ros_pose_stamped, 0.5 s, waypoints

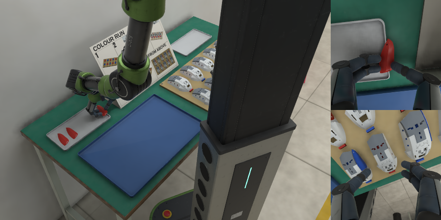R 377 -233 82, 4 1 -100, 12 -99 -1, 68, tips 0 -43 145, 12 42 147, -12 42 147. L 443 323 4, 1 -4 -100, 27 -96 4, 18, tips 0 18 128, 12 -18 130, -12 -17 130. Base. Camera -625 463 1050, 66 -27 -70, -38 -92 0
right_pose: {position: {x: 0.3767, y: -0.2333, z: 0.0816}, orientation: {x: -0.998, y: -0.062, z: -0.020, w: 0.004}}
right_gripper: {position: 0.0677}
right_thumb: {thumb_x: 0.0000, thumb_y: -0.0430, thumb_z: 0.1451}
right_index: {index_x: 0.0115, index_y: 0.0416, index_z: 0.1466}
right_middle: {middle_x: -0.0115, middle_y: 0.0419, middle_z: 0.1465}
left_pose: {position: {x: 0.4428, y: 0.3230, z: 0.0044}, orientation: {x: 0.990, y: 0.138, z: 0.004, w: 0.020}}
left_gripper: {position: 0.0182}
left_thumb: {thumb_x: 0.0000, thumb_y: 0.0181, thumb_z: 0.1285}
left_index: {index_x: 0.0115, index_y: -0.0176, index_z: 0.1304}
left_middle: {middle_x: -0.0115, middle_y: -0.0169, middle_z: 0.1302}
base: {forward: 0.0000, left: 0.0000, turn_left: 0.000}

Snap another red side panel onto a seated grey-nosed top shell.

right_pose: {position: {x: 0.3764, y: -0.2356, z: 0.0816}, orientation: {x: -0.998, y: -0.062, z: -0.018, w: 0.001}}
right_gripper: {position: 0.0682}
right_thumb: {thumb_x: 0.0000, thumb_y: -0.0427, thumb_z: 0.1451}
right_index: {index_x: 0.0115, index_y: 0.0419, index_z: 0.1466}
right_middle: {middle_x: -0.0115, middle_y: 0.0423, middle_z: 0.1465}
left_pose: {position: {x: 0.4421, y: 0.3232, z: 0.0530}, orientation: {x: 0.990, y: 0.139, z: 0.002, w: 0.020}}
left_gripper: {position: 0.0161}
left_thumb: {thumb_x: 0.0000, thumb_y: 0.0171, thumb_z: 0.1285}
left_index: {index_x: 0.0115, index_y: -0.0155, index_z: 0.1302}
left_middle: {middle_x: -0.0115, middle_y: -0.0156, middle_z: 0.1297}
